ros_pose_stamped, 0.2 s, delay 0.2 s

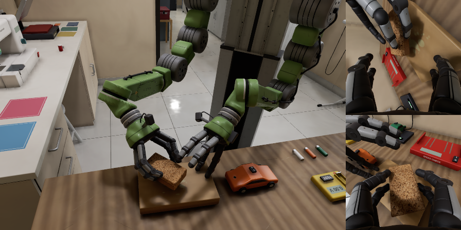R 630 -4 96, 17 81 -56, 98 -20 0, 52, tips 18 -34 147, 18 34 146, -18 37 147, -18 -37 147. L 583 66 102, 78 -18 -60, -58 13 -80, 126, tips 18 74 147, 18 -74 147, -18 -74 147, -18 73 147. Camera 965 209 559, -70 -41 -58, -52 85 3
right_pose: {position: {x: 0.6296, y: -0.0035, z: 0.0961}, orientation: {x: -0.684, y: -0.557, z: -0.366, w: 0.297}}
right_gripper: {position: 0.0523}
right_thumb: {thumb_x: 0.0184, thumb_y: -0.0341, thumb_z: 0.1468}
right_index: {index_x: 0.0184, index_y: 0.0343, index_z: 0.1464}
right_middle: {middle_x: -0.0184, middle_y: 0.0371, middle_z: 0.1468}
right_ring: {ring_x: -0.0184, ring_y: -0.0374, ring_z: 0.1468}
left_pose: {position: {x: 0.5827, y: 0.0656, z: 0.1017}, orientation: {x: -0.559, y: 0.697, z: -0.350, w: 0.280}}
left_gripper: {position: 0.1261}
left_thumb: {thumb_x: 0.0184, thumb_y: 0.0739, thumb_z: 0.1466}
left_index: {index_x: 0.0184, index_y: -0.0741, index_z: 0.1465}
left_middle: {middle_x: -0.0184, middle_y: -0.0741, middle_z: 0.1465}
left_ring: {ring_x: -0.0184, ring_y: 0.0735, ring_z: 0.1471}

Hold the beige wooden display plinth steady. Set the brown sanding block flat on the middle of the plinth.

right_pose: {position: {x: 0.6086, y: 0.0288, z: 0.0813}, orientation: {x: -0.663, y: -0.581, z: -0.354, w: 0.312}}
right_gripper: {position: 0.0524}
right_thumb: {thumb_x: 0.0184, thumb_y: -0.0342, thumb_z: 0.1468}
right_index: {index_x: 0.0184, index_y: 0.0346, index_z: 0.1464}
right_middle: {middle_x: -0.0184, middle_y: 0.0236, middle_z: 0.1448}
right_ring: {ring_x: -0.0184, ring_y: -0.0228, ring_z: 0.1448}
left_pose: {position: {x: 0.5826, y: 0.0661, z: 0.0961}, orientation: {x: -0.558, y: 0.698, z: -0.351, w: 0.280}}
left_thumb: {thumb_x: 0.0184, thumb_y: 0.0781, thumb_z: 0.1449}
left_ring: {ring_x: -0.0184, ring_y: 0.0790, ring_z: 0.1449}
